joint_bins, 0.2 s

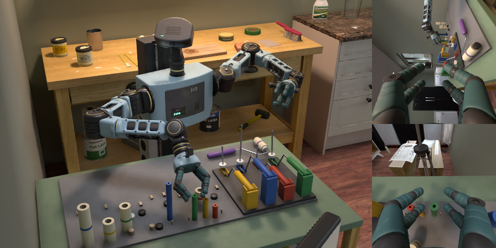R joints 105 56 -97 100 -128 66 -25, 656 -298 115, 79 -18 -59, -22 -98 0, 38, tips 19 -27 131, 19 27 131, -19 27 131, -19 -27 131. L joints 72 123 -79 124 10 59 81, 363 309 177, 49 -87 -1, -2 0 -100, 34, tips 18 26 131, 19 -25 130, -19 -25 131, -19 25 131. Torso joints 510. Base. Camera 1610 -910 950, -76 46 -46, 53 85 -1

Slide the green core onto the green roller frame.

128 128 128 128 128 128 128 57 128 133 128 128 123 128 128 119 127 128 137 127 128 128 128 128 128 128 128 80 128 128 128 128 128 128 128 128 128 128 128 128 128 128 128 128
